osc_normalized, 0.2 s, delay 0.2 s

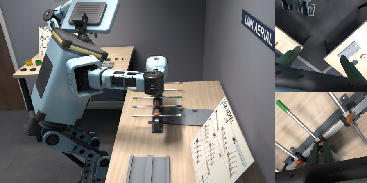R 464 -223 869, 0 0 -100, 87 49 0, 13. L 289 356 1136, 0 0 -100, 0 100 0, 110. Base. Camera -213 -1485 1628, 36 81 -46, 90 -43 -7

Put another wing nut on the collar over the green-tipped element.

[0.000, 0.000, 0.000, 0.000, 0.000, 0.000, 0.99, 0.000, 0.000, 0.000, 0.000, 0.000, 0.000, -1.00, 0.000, 0.000, 0.000]
